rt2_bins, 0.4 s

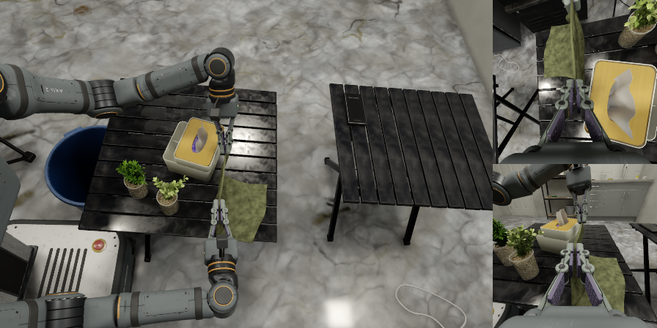R 545 113 623, -6 99 -10, 100 6 -3, 3. L 557 288 635, 10 -52 -85, -98 10 -18, 2. Camera 540 -233 1470, 8 49 -87, 100 -1 8

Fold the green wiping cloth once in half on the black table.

0 127 128 127 129 129 129 255 127 128 127 128 128 128 255
